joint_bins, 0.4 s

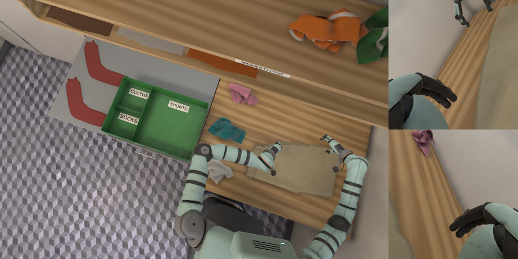R joints 58 46 -18 59 99 -72 -22, 689 -312 864, 16 9 -98, 73 66 18, 59, tips 13 3 105, 17 75 105, 3 75 105. L joints 85 31 -76 96 55 -75 90, 563 -57 862, 17 -6 -98, -89 43 -17, 59, tips 13 -4 105, 18 -75 105, 3 -76 105. Torso joints 191. Base. Camera 273 281 2073, 19 8 -98, 37 -93 0

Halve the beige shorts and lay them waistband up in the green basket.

133 123 125 127 150 98 102 188 128 128 128 128 128 128 128 128 128 136 123 122 126 146 162 70 189 128 128 128 128 128 128 128 128 128 128 128 128 128
